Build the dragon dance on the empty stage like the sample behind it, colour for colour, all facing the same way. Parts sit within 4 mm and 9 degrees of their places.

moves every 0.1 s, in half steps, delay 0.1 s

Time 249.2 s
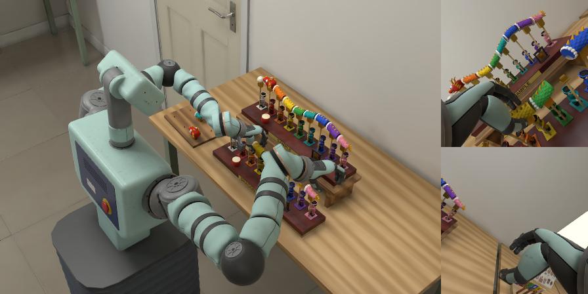C542 R571754498533594510590466528039t512514604i520565605m506565605e512726416 L529803593520598509423521439029t513482604i521440605m505440605e453752631

L462432515498502504500
L442430535497504507500
L424450560496504509500i500498500
L410478580496502509500
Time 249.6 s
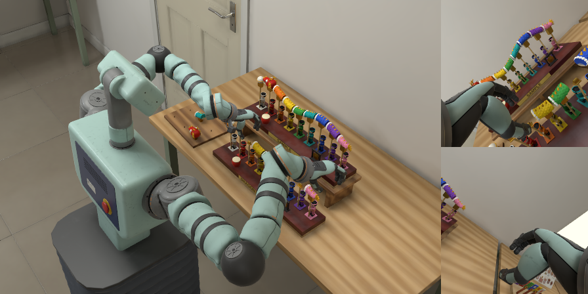C542 R571754498533594510590466528039t512514604i520565605m506565605e512726416 L518790600516599506421516441047t513490604i520431605m505431605e441743639

L408500590495502511500
L410510590495502511500
L409514592497502512500
L410514590497504512500
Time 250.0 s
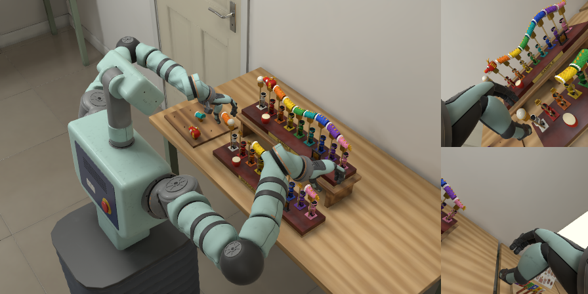C542 R571754498533594510590466528039t512514604i520565605m506565605e512726416 L498792620508600502419508442047t513491604i520431605m505430605e413742647

L411520589498504510500
L414534586498502510500
L426560574496502509500
L441584561496502509500
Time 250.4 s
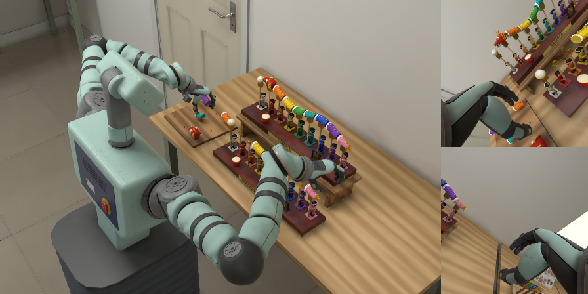C542 R570754498533594510590466528039t512514604i520565605m506565605e512726416 L479801639501600499417501444047t513491604i520431605m505430605e389741646

L459588541
L474580523500500504500e493526501
L486558511e505520503
L493534506
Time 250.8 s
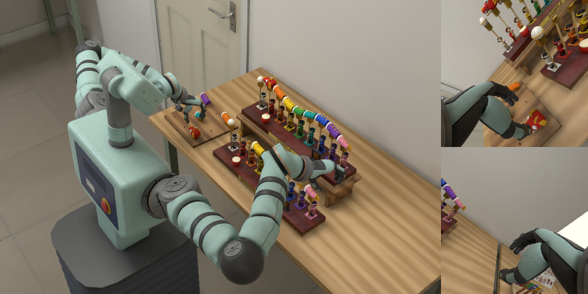C542 R571754499533594510590466528039t512514604i520565605m506565605e512726416 L473818645498600498417497444048t513491604i520431605m505430605e386746645

L496514500500500500500
hold
hold
hold
hold
